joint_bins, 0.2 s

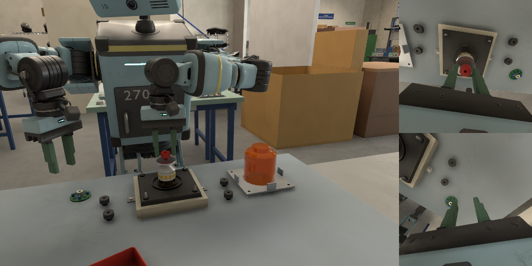R joints 130 46 -114 102 102 -78 0, 493 -252 145, 0 1 -100, 79 -62 -1, 37. L joints 106 12 -84 92 -94 95 73, 463 -6 135, 0 -1 -100, -11 -99 1, 33. Torso joints 458. Base. Camera 1128 -97 404, -91 26 -31, 28 96 -1

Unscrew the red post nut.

128 128 128 128 128 128 128 85 129 128 127 128 129 127 41 76 128 128 128 128
